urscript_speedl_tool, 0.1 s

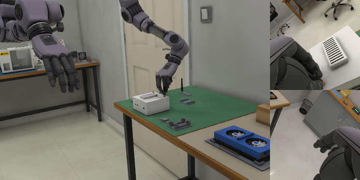R -210 173 754, 0 100 0, 68 0 -74, 96, tips 15 -12 123, 26 105 124, 5 106 125, -16 106 122, -40 102 103. L 117 374 1337, 0 100 0, 80 0 60, 4, tips 14 -37 124, 21 -54 124, 5 -57 125, -12 -43 56, -28 -40 51. Base. Camera 475, -2 26 96, 100 7 0

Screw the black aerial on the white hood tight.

speedl(in_tool([0.000, 0.000, 0.000, 0.00, 0.00, 0.00]), a=5) # right
rq_move(0) # right
set_thumb([0.000, 0.000, 0.000]) # right
set_index([0.000, 0.000, 0.000]) # right
set_middle([0.000, 0.000, 0.000]) # right
set_ring([0.000, 0.000, 0.000]) # right
set_little([0.000, 0.000, 0.000]) # right
speedl(in_tool([0.000, 0.004, 0.000, 0.00, -0.02, 2.16]), a=5) # left
rq_move(255) # left
set_thumb([0.000, 0.000, 0.000]) # left
set_index([0.000, 0.000, 0.000]) # left
set_middle([0.000, 0.000, 0.000]) # left
set_ring([0.000, 0.000, 0.000]) # left
set_little([0.000, 0.000, 0.000]) # left
set_base([0.000, 0.000, 0.00])
